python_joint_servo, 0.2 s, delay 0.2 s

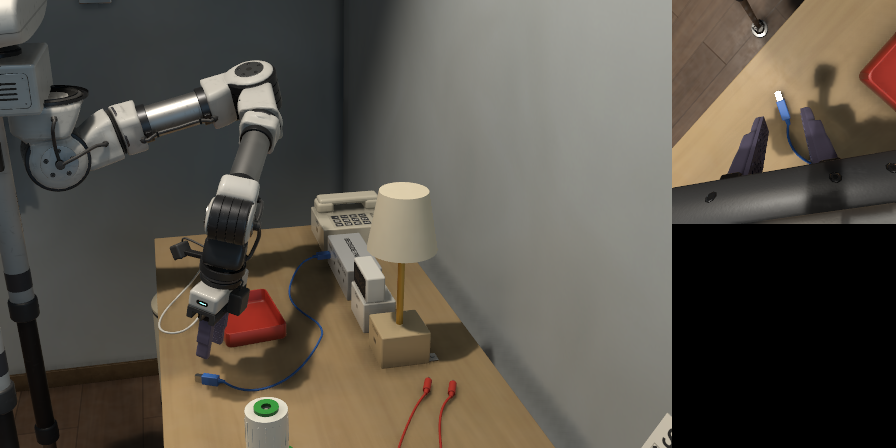R joints -12 105 103 124 72 75 -74, 468 -270 826, -18 12 -98, 53 85 1, 36. Torso joints 590. Base. Camera 418 -1404 1494, 20 90 -38, 98 -22 0
arm.servo_j([-0.205, 1.829, 1.790, 2.164, 1.255, 1.308, -1.297])
arm.gripper.move(0.036)
torso.move(0.590)
base.move(0.000, 0.000, 0.000)

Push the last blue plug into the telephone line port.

arm.servo_j([-0.188, 1.809, 1.830, 2.158, 1.290, 1.260, -1.402])
